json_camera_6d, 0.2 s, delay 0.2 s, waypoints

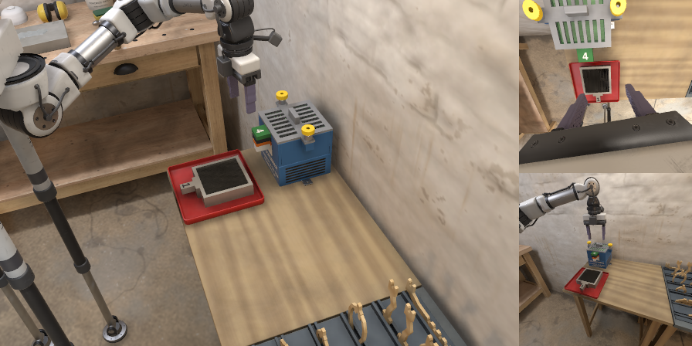R -39 -167 1098, 6 76 65, 49 54 -68, 70. Base. Camera 865, -6 -76 -65
{"arm": {"position": [-0.039, -0.167, 1.098], "rotation": [0.867, -0.359, 0.345, 0.495, 0.544, -0.678], "gripper": 0.070}, "base": [0.000, 0.000, 0.000]}

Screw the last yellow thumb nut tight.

{"done": true}
